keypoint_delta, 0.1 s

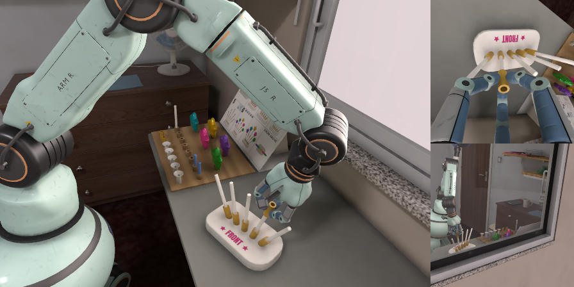R 147 476 445, -17 95 25, -19 -28 94, 12, tips 0 -13 146, 13 8 146, -12 7 147. Base. Camera 652, 2 56 83, 100 -3 0

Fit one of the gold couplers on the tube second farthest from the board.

R500501500500501496498498506t500496500i503501500m497501500 B500500500
